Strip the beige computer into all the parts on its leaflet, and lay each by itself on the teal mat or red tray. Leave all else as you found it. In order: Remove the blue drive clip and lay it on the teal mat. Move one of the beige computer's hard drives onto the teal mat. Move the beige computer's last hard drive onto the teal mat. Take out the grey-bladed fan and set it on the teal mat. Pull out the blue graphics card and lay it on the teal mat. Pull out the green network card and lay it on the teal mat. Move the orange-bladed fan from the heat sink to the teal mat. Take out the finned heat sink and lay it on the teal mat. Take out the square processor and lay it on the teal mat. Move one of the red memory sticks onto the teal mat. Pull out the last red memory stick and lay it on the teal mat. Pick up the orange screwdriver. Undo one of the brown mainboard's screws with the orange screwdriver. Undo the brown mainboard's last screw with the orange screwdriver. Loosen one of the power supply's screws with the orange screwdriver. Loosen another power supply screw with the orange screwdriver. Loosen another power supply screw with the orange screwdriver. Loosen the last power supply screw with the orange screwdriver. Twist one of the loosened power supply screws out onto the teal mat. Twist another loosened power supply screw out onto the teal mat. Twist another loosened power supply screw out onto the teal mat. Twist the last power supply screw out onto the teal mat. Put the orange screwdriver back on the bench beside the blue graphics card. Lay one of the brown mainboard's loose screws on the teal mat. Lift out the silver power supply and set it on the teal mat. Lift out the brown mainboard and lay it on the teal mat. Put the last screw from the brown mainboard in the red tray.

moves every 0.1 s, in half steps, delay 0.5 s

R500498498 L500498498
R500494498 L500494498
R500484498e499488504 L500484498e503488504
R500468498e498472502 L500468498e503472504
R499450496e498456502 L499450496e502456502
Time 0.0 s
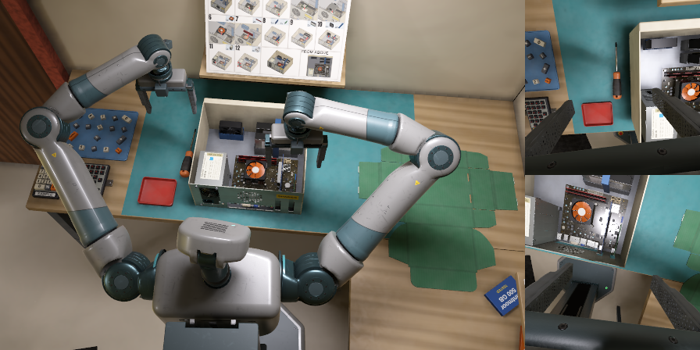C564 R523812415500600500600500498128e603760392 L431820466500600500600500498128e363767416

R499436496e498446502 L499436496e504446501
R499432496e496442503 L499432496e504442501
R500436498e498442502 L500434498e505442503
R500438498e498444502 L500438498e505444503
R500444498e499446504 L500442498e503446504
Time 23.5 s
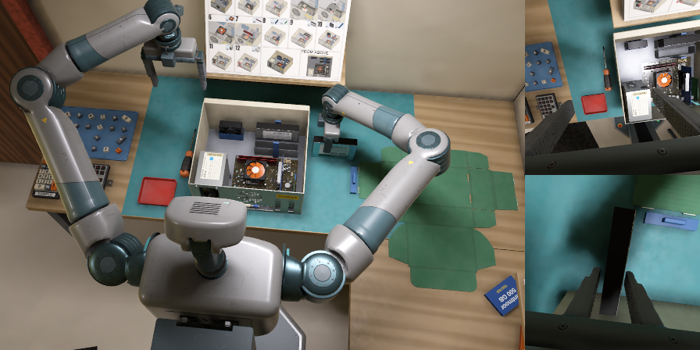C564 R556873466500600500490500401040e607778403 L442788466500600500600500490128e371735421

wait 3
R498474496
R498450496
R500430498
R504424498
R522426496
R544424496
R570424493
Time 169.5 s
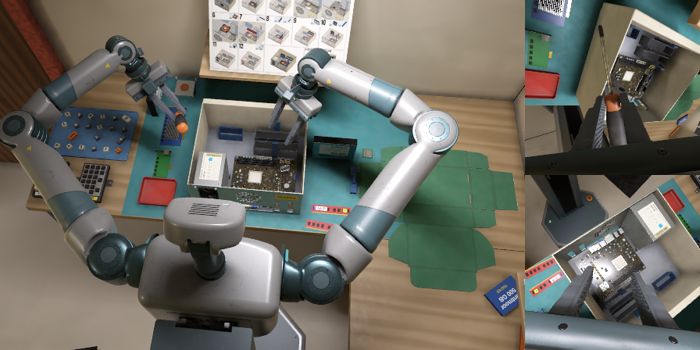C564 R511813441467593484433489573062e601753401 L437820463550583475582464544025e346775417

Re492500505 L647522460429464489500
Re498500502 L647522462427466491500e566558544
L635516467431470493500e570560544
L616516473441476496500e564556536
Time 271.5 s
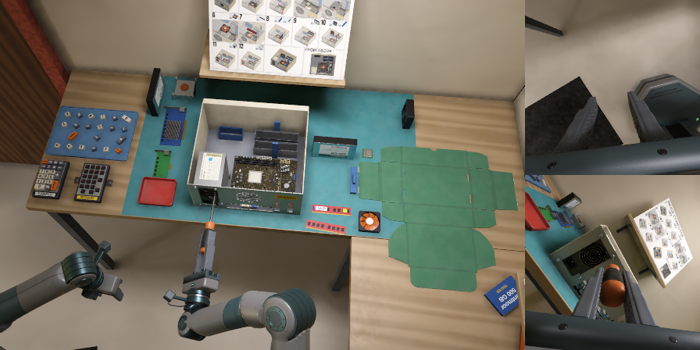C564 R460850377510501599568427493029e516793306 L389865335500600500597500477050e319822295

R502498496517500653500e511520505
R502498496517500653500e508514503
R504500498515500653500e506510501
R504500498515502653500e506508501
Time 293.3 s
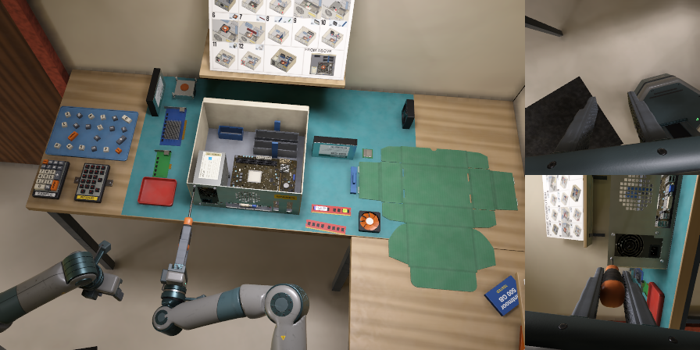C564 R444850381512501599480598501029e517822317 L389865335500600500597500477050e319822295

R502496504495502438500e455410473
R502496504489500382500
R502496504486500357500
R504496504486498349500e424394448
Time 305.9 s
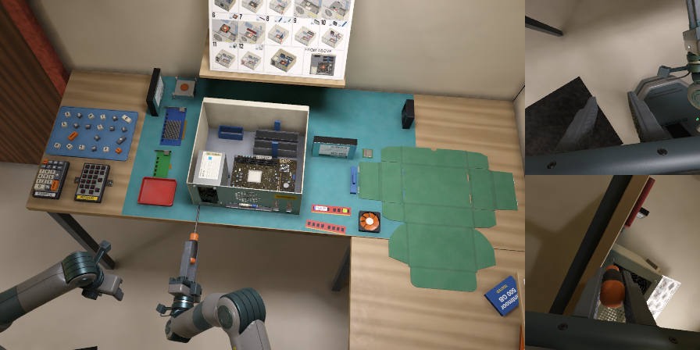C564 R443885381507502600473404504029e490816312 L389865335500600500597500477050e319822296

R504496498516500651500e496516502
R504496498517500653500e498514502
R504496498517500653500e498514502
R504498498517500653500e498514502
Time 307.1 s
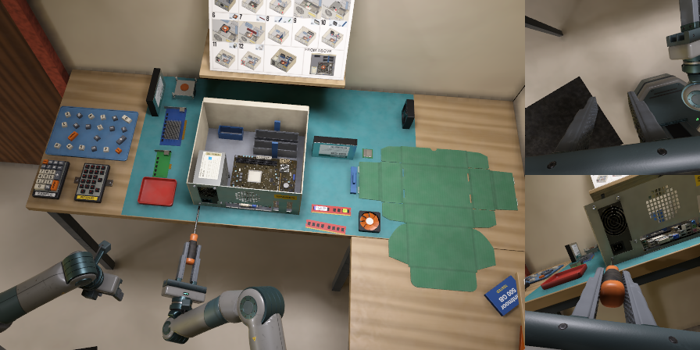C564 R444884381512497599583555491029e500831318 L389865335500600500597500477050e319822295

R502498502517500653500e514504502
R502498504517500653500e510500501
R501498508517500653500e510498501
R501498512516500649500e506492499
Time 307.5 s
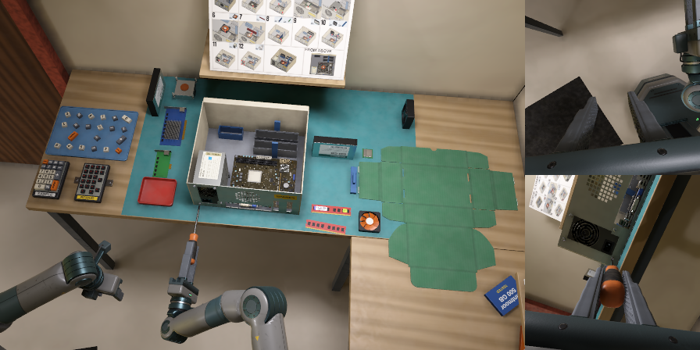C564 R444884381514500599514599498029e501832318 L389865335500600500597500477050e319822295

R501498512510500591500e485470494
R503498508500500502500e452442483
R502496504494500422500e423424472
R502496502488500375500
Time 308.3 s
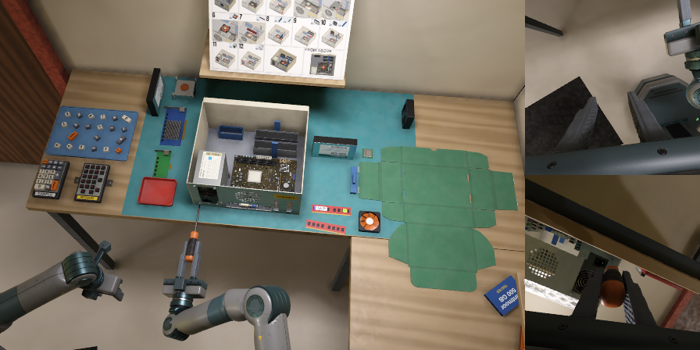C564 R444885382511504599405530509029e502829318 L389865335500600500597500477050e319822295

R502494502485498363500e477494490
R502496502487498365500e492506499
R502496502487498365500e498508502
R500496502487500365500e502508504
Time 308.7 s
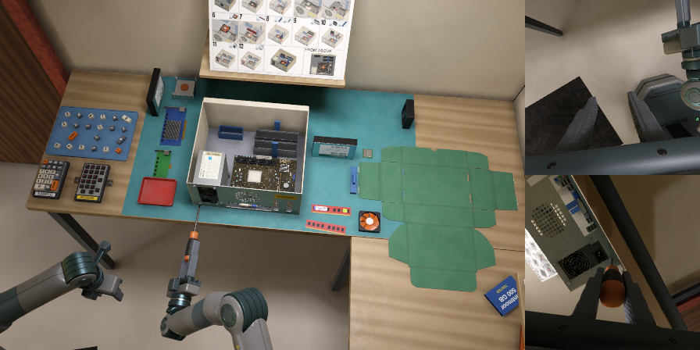C564 R444885382514502599446584506029e487817312 L389865335500600500597500477050e319823295

R500496502487500363500e505510506
R500496502487500363500e507508505
R500496502485498363500e506504503
R500496502485498365500e508502503
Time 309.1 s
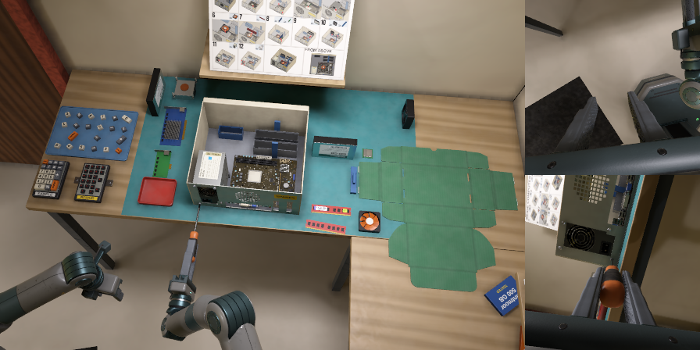C564 R444884382514500599517599498029e481814309 L389865335500600500597500477050e319822296

R500496502485498365500e508500503
R500498502487498365500e504498502
R500498502487500365500e500494498
R498498502487500363500e500494498
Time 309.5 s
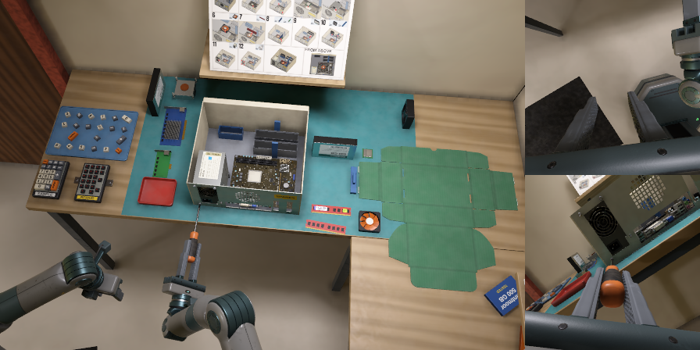C564 R444884382513497599578562492029e481815309 L389865335500600500597500477050e319822296

R498498502487500363500e502494498
R500500502485500363500e504494500
R500500502485498365500e508496501
R502500502485498365500e508496501
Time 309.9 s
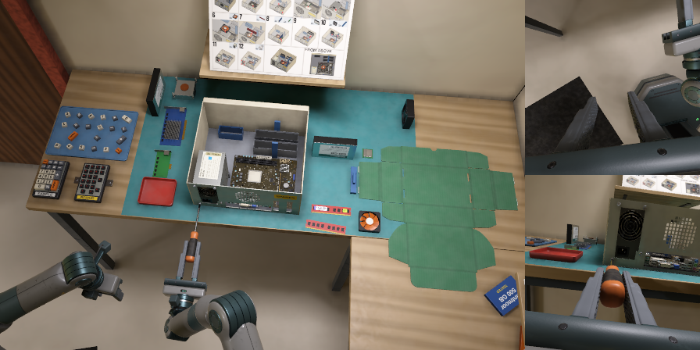C564 R444884382510497599599493490029e482814310 L389865335500600500597500477050e319822296

R502500502485498365500e502492498
R502500502487500365500e498492496
R502500502487500365500e500494498
R502500502488500389500e504500502
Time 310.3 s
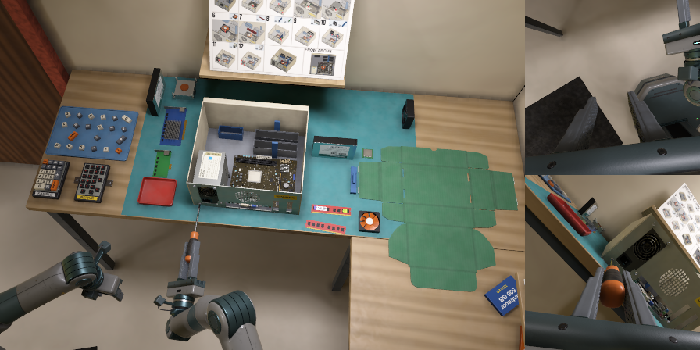C564 R443884382508498600569428493029e482813309 L389865335500600500597500477050e319823295

R502498502492500428500
hold
hold
hold
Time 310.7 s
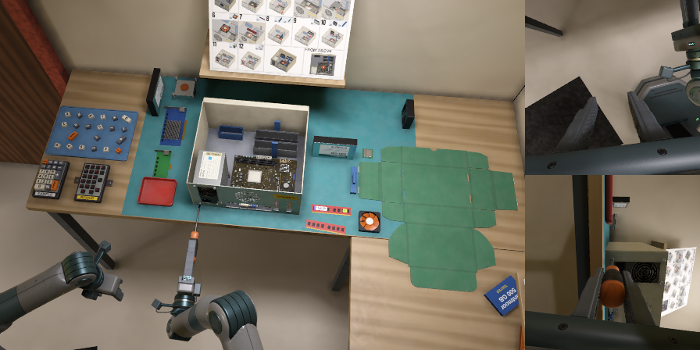C564 R443884382507500600504400500029e482812309 L389865335500600500597500477050e319822296

hold
R502498500
R501498492e507508505
R500498484501500506500e526518515
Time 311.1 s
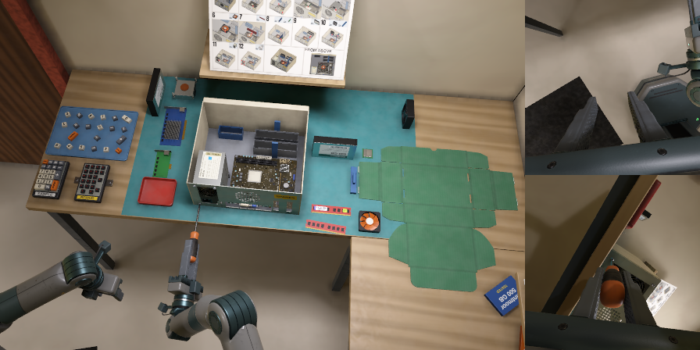C564 R443885382507502600458409505029e483811308 L389865335500600500597500477050e319822296

R500498482505500542500e556544532
R501496488509500585500e581568543
R501494494515500621500e594588548
R504494498517500637500e585590541
R504494498518500645500e555566526
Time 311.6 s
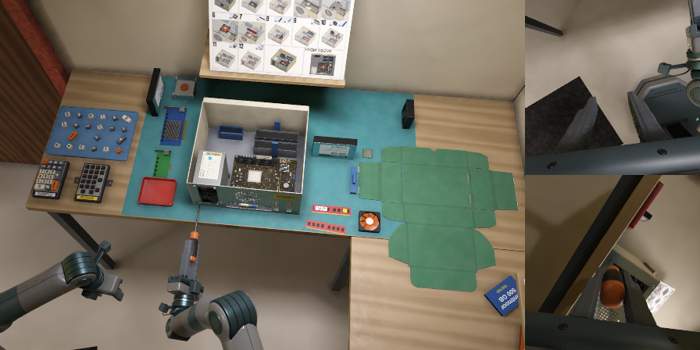C564 R443885382507502600456410505029e483811309 L389865335500600500597500477050e319822296

R504494498518500649500e521538512
R504494498518500651500e500520504
R504494498517500653500e496516502
R504496498517500653500e496514502
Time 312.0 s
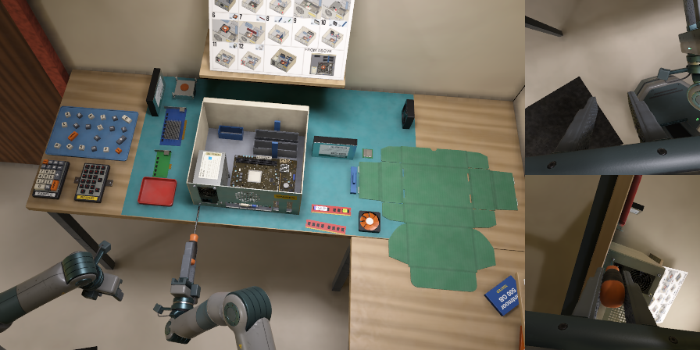C564 R443885380507502600490401502029e493819314 L389865335500600500597500477050e319823295

R504496498515500653500e498514502
R504496498515500653500e500514502
R504498498515500653500e500514502
R504498498517502653500e504516504
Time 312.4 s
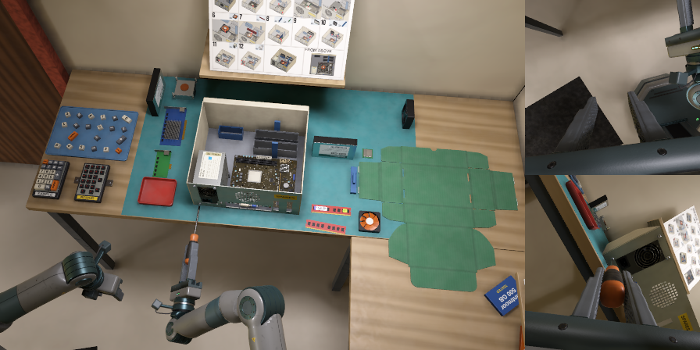C564 R443884380507498600565424493029e500827317 L389865335500600500597500477050e319823295

R506498497517502655500e504518504
R504498498517502655500e506514503
R504498498517500655500e508514503
R502500498517500653500e508514503
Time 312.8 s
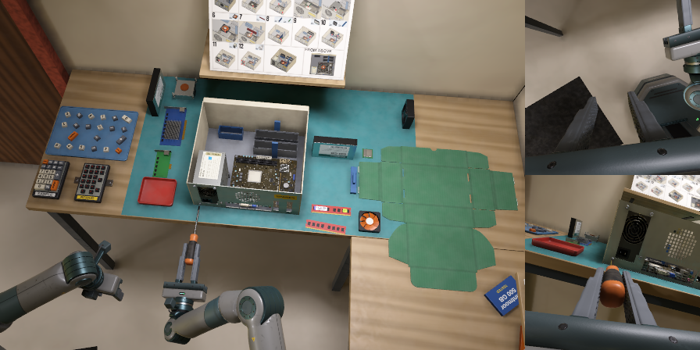C564 R443884380510497599599497490029e499829318 L389865335500600500597500477050e319822295

R502500498517500653500e510510503
R502500500517500653500e512508503
R502500500517500653500e512508503
R502500502517502653500e514504502
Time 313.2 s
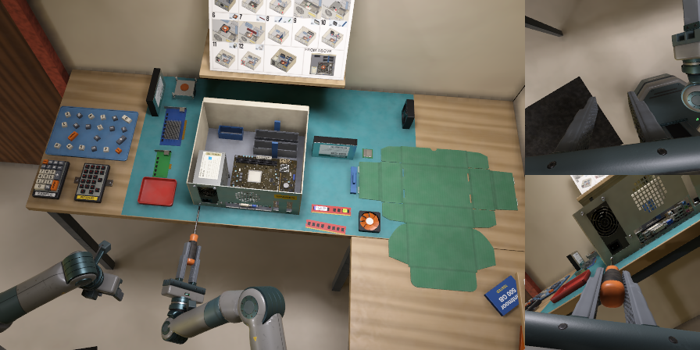C564 R444884380513498599568573492029e500831318 L389865335500600500597500477050e319822295

R500500504517502653500e508500501
R501498508517502653500e510498501
R501498512516500647500e506492499
R501498512509500584500e485470494
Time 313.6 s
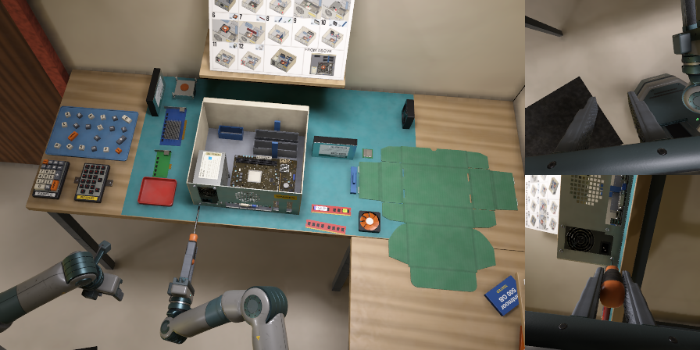C564 R444884380514501599491600500029e502832318 L389865335500600500597500477050e319822295

R501498506499500494500e452442483
R502496502493500414500e423422472
R502496502488500371500
R504496502486498357500e401422456
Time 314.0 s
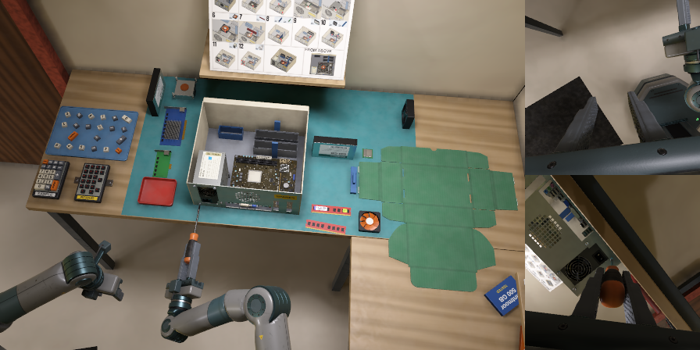C564 R444885381513504599420560508029e504833319 L389865335500600500597500477050e319822295

R504496502484498357500
R504494502485498361500e426456464
R504494502485498363500e455478479
R504494502485498365500e481496492
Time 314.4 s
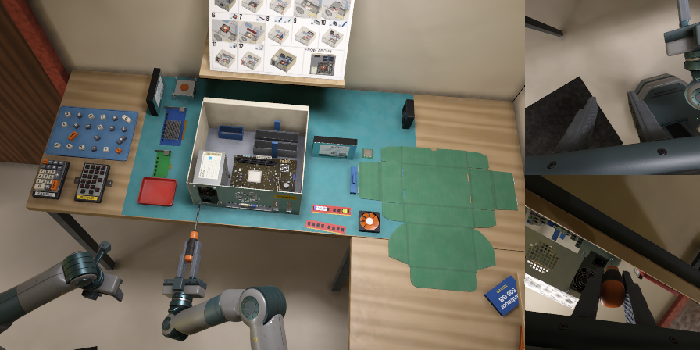C564 R444885382512504599410543509029e499825317 L389865335500600500597500477050e319822295

R502496502487498365500e494508501
R502496502487498365500e498510502
R500496502487500363500e500510504
R500494502485500363500e502508504
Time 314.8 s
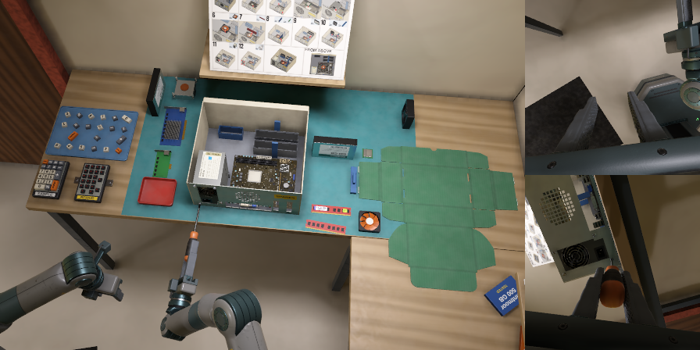C564 R444885382514502599465594504029e484814310 L389865335500600500597500477050e319822296

R500496502485500363500e504506504
R500496502485498365500e506504503
R500496502487498365500e506504503
R500496502487498365500e508502503
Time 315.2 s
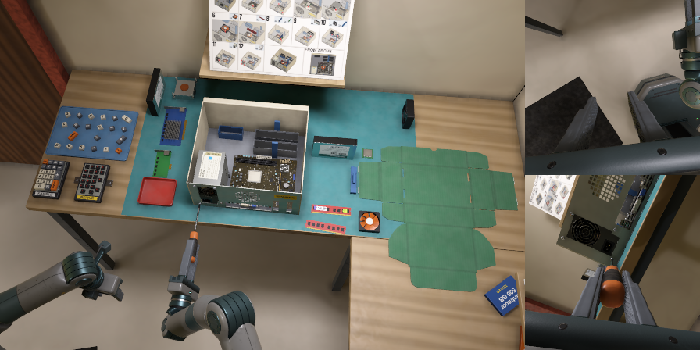C564 R444884382514499599536593496029e481814309 L389865335500600500597500477050e319822296

R498498502487500365500e504500502
R498498504487500363500e498496498
R498498504487500363500e500494498
R500498504485498363500e504494500
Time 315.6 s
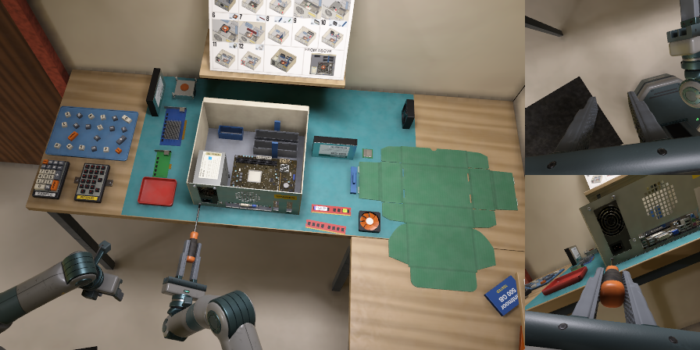C564 R444884382512497599589545490029e482815309 L389865335500600500597500477050e319822296

R500498504485498365500e508494501
R500500504485498365500e508496501
R500500504487498365500e506496501
R502500504487498365500e500492496
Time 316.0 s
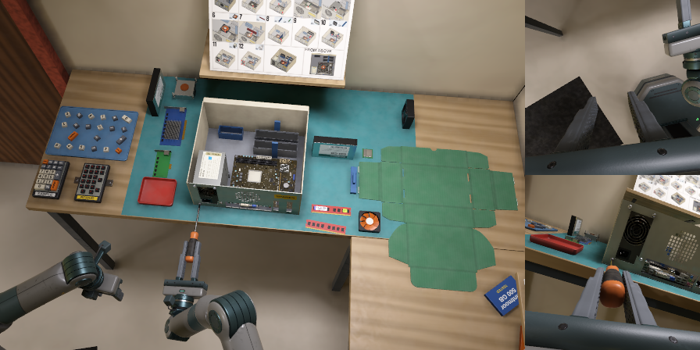C564 R444884382510497599596473490029e482814309 L389865335500600500597500477050e319822295

R502500504487498365500e498492496
R502500504485500365500e502494498
R502500504488500393500e508500503
R502498504493500432500
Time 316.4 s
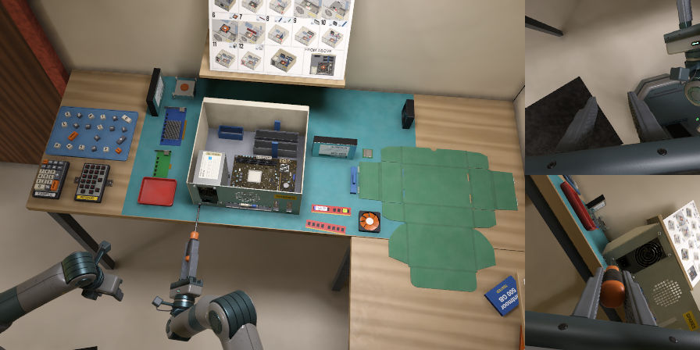C564 R443884382507498600553416495029e482813309 L389865335500600500597500477050e319822296

hold
hold
hold
hold
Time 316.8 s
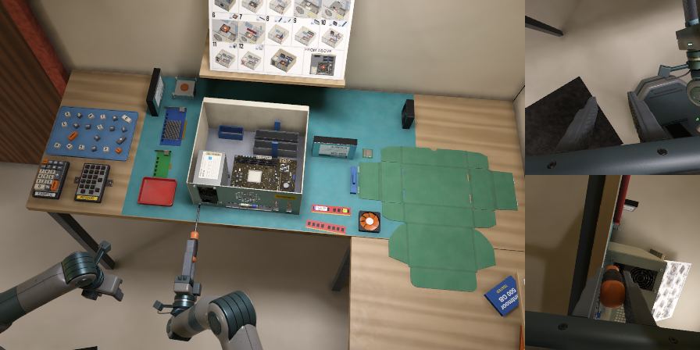C564 R443885382507501600484401502029e482811308 L389865335500600500597500477050e319823295

R501498494e509506505
R500498486501498506500e524516514
R500498484505498542500e558544532
R500496486509500585500e581568543
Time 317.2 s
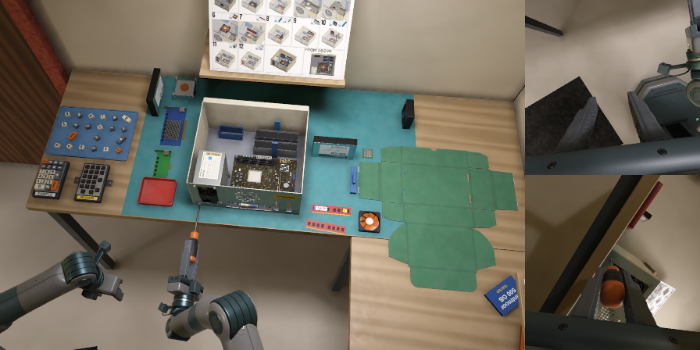C564 R443885382507502600457410505029e483811309 L389865335500600500597500477050e319822296

R501494492513500621500e594590548
R504492498517502637500e579588540
R504492500518502643500e549566525
R504492498518500645500e519540512
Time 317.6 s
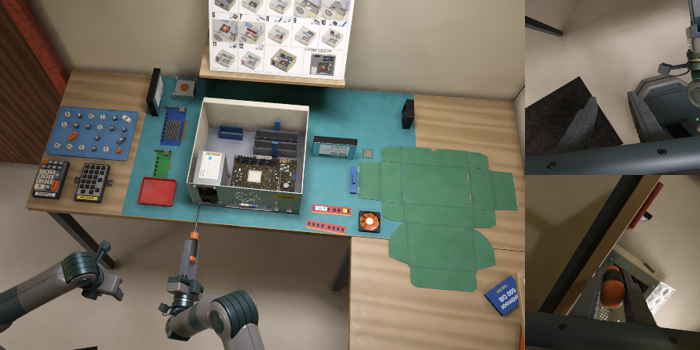C564 R443885382507502600457410505029e484811309 L389865335500600500597500477050e319823296

R504494498518500647500e500520504
R504496498516500649500e496514502
R504498498516500651500e496514502
R504496498515500653500e498514502
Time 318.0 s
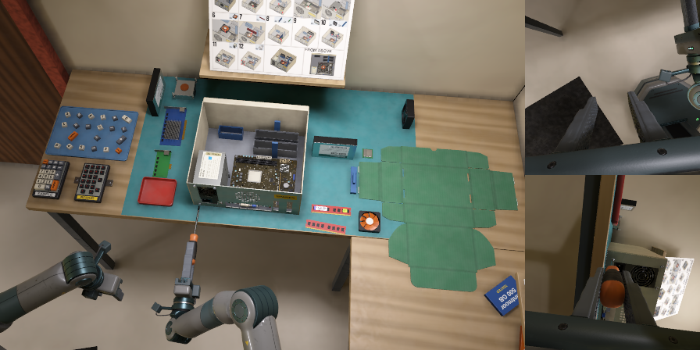C564 R443885380507501600509400500029e497822316 L389865335500600500597500477050e319822295

R506496497517500653500e498514502
R506496497517500655500e504516504
R506498497517502655500e504518504
R504500498517500655500e504518504
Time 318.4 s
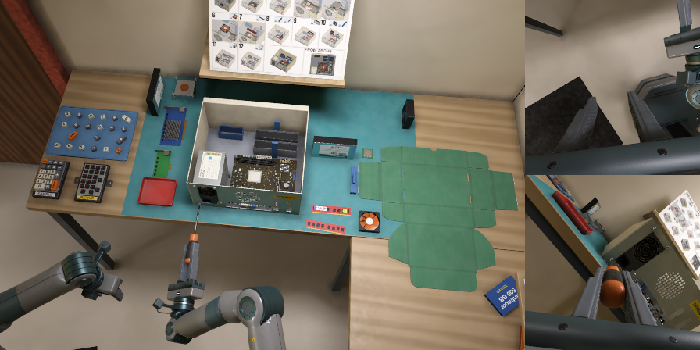C564 R443884380508497600578438492029e499827317 L389865335500600500597500477050e319822295

R504500498517500653500e506516503
R504500498517500653500e508512503
R504500498517500653500e515516504
R502500498517500653500e515516504
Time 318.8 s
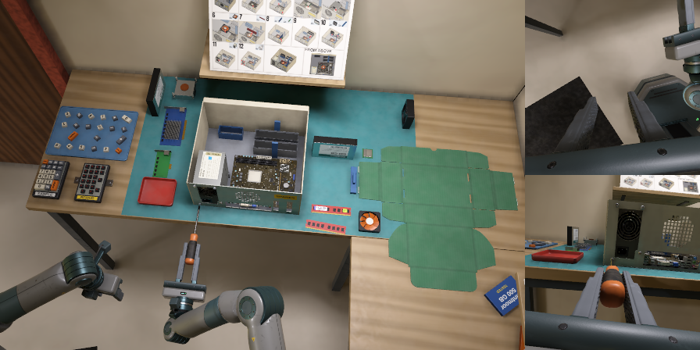C564 R444884380511496599598516490029e499829318 L389865335500600500597500477050e319822295

R502500498517500653500e510512503
R500500500517500653500e512508503
R500500502517500653500e508502501
R500500504517500655500e510498501
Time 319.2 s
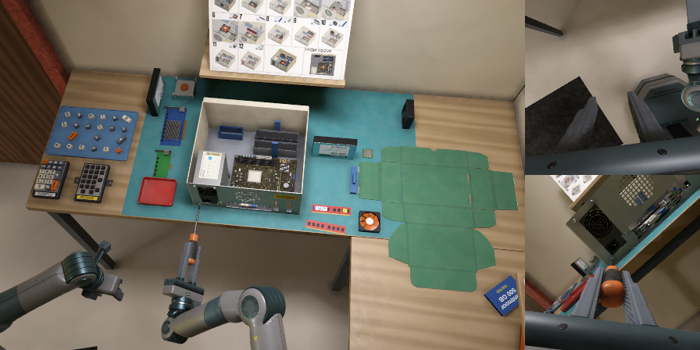C564 R444884380514498599553585494029e501832318 L389865335500600500597500477050e319822295

R501498508517500653500e506492499
R501498512514500649500e506492499
R501498512508502592500e485470494
R503498506500500504500e456446485
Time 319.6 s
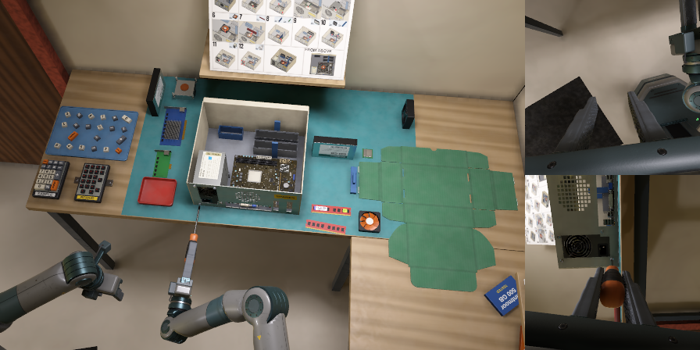C564 R444885380514501599473596503029e503833319 L389865335500600500597500477050e319822295

R502498504494500422500e425426474
R504498504488500375500
R504496504486500357500
R504494504484498355500
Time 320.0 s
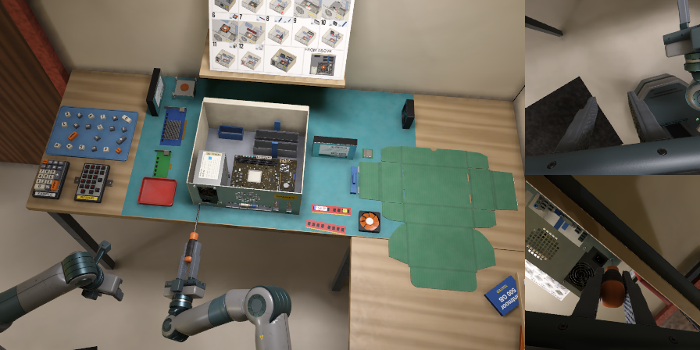C564 R444885382512503599411544509029e504832319 L389865335500600500597500477050e319823295

R504494504484498357500e443462472
R504494504485498359500e470484485
R504494504487498359500e492506499
R502494504486500357500e496508500
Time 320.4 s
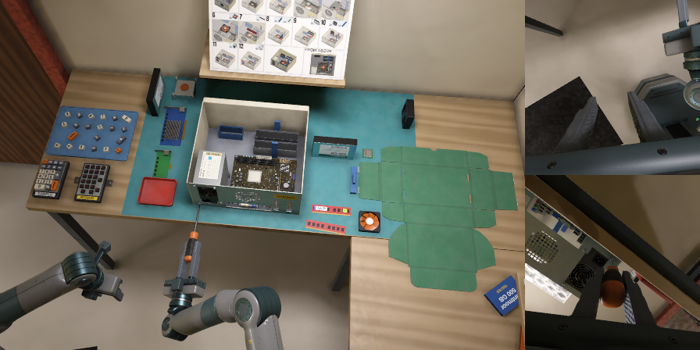C564 R444885382513503599418557509029e495823315 L389865335500600500597500477050e319822295

R502494504484500355500e500506502
R502494504484500353500e500506502
R502494504484500351500e502502502
R500496504486498351500e502504502
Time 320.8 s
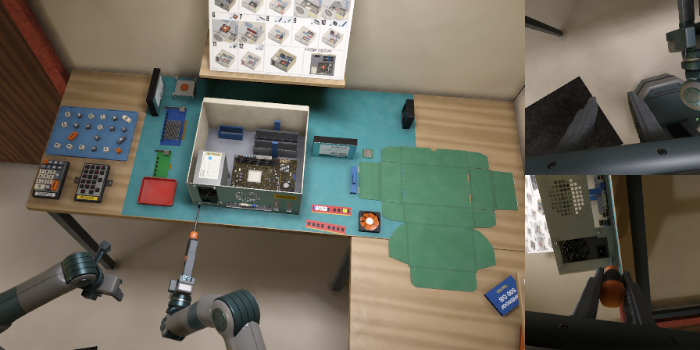C564 R444885382514501599482598502029e484815310 L389865335500600500597500477050e319822296

R500496504486498353500e502502502
R500496504486500355500e500500500
R498496504486500357500e504500502
R500496504490500386500e508502503
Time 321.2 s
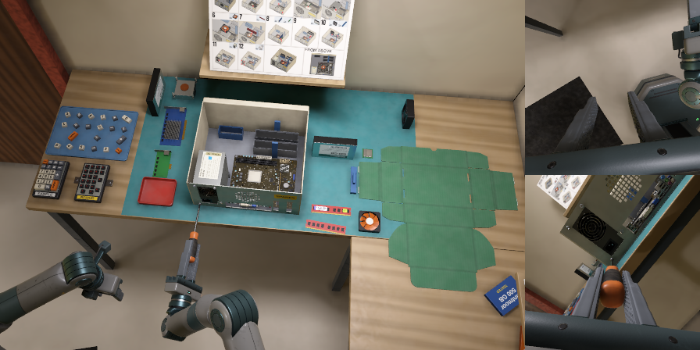C564 R444884382514498599555583494029e483816310 L389865335500600500597500477050e319822296

hold
R502496504496500466500
hold
hold
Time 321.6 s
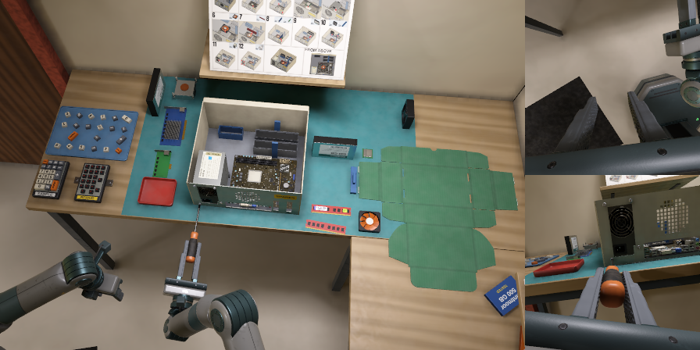C564 R444884382511496599598518490029e483815310 L389865335500600500597500477050e319822296

hold
R501498492500498502500e519512510
R502498482501498512500e536524518
R505496473503498542500e557538528
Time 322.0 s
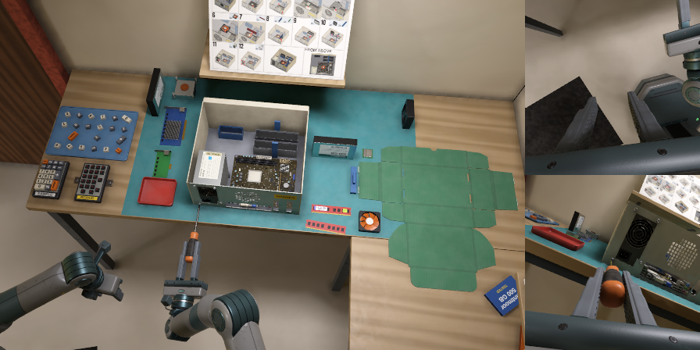C564 R444884382509496599595471490029e484815310 L389865335500600500597500477050e319823295

R509494473506498574500e561542528
R518490478509498604500e576548530
R522490483511498621500e588558531
R527488487512500631500e577546524
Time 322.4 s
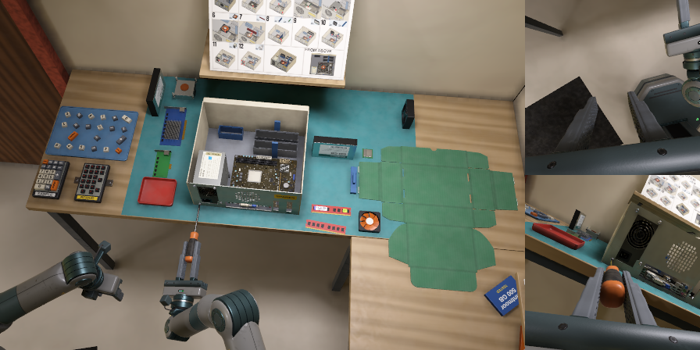C564 R444884382509497599594469490029e484815311 L389865335500600500597500477050e319823296

R529488489513500635500e560530516
R529486489513500637500e543508507
R529488489513500637500e537498504
R531488489511500640500e530494501
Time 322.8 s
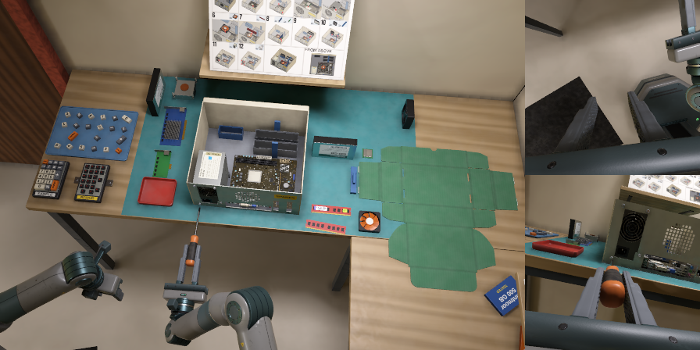C564 R444884379509498600600500491029e494821315 L389865335500600500597500477050e319822295

R531488491511502640500e530492501
R531488491511502640500e526492499
R529490491513504639500e528494501
R531490489513504637500e526492499
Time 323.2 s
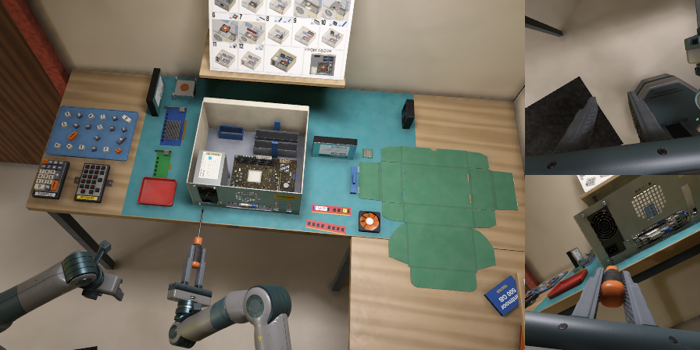C564 R448882377510499600574567493029e505826318 L389865335500600500597500477050e319822295

R529490489513504637500e526492499
R531492489513504637500e528494499
R531492491513506637500e528496499
R527494489512506625500e524496499
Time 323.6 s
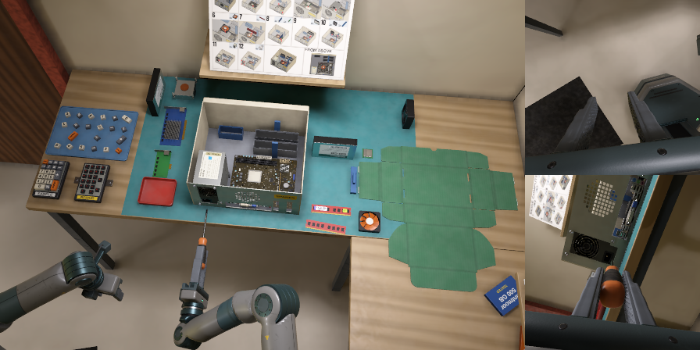C564 R453881376510501599507600498029e510825318 L389865335500600500597500477050e319822295

R525494491512506607500e522496500
R517494492508504574500e516498500
Re510502501
hold
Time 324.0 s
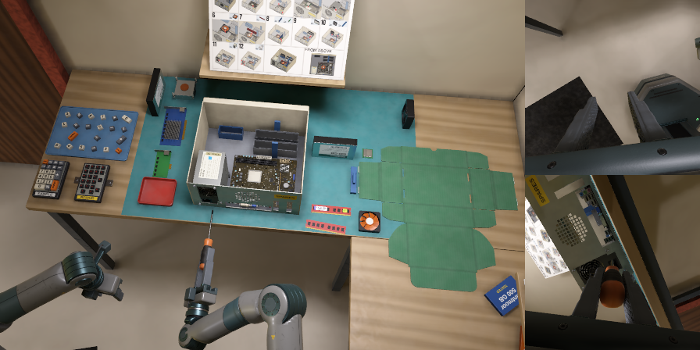C564 R457880374511503599437578505029e514823318 L389865335500600500597500477050e319823295

hold
R502498498
hold
R502498500501500506500e500500500
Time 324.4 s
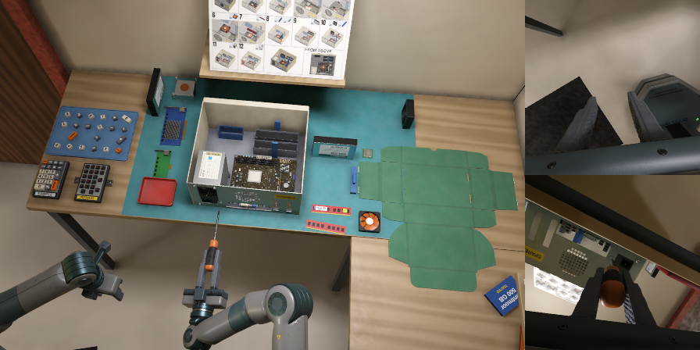C564 R461879373511504599404527510029e518823318 L389865335500600500597500477050e319823295

R501498508503500526500e502498500
R500498518506500552500e500492498
R501498524508500572500e502490498
R501498526509500580500e498484496
R503498526509500584500e498484496
